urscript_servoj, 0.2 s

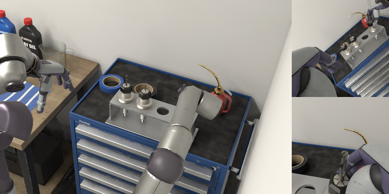R joints -4 28 66 2 41 15, 662 -243 1114, 15 51 -84, 98 -17 7, 33, tips 16 27 136, 25 76 138, 6 76 138, -14 71 134. L joints -67 5 76 -39 93 47, 312 76 1317, 0 0 -100, -99 15 0, 106, tips 17 12 136, 28 -115 137, 5 -116 138, -18 -116 134. Camera -425 -456 2064, 73 25 -64, 36 -93 6
servoj([-0.0760, 0.4827, 1.1518, 0.0293, 0.7106, 0.2582]) # right
rq_move(176) # right
set_thumb([0.016, 0.027, 0.136]) # right
set_index([0.025, 0.076, 0.138]) # right
set_middle([0.006, 0.076, 0.138]) # right
set_ring([-0.014, 0.071, 0.134]) # right
servoj([-1.1622, 0.0843, 1.3298, -0.6724, 1.6294, 0.8193]) # left
rq_move(0) # left
set_thumb([0.017, 0.012, 0.136]) # left
set_index([0.028, -0.115, 0.137]) # left
set_middle([0.005, -0.116, 0.138]) # left
set_ring([-0.018, -0.116, 0.134]) # left

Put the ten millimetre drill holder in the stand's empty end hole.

servoj([-0.0737, 0.4794, 1.1628, 0.0291, 0.7032, 0.2559]) # right
rq_move(212) # right
set_thumb([0.023, 0.066, 0.121]) # right
set_index([0.023, 0.054, 0.131]) # right
set_middle([0.005, 0.063, 0.133]) # right
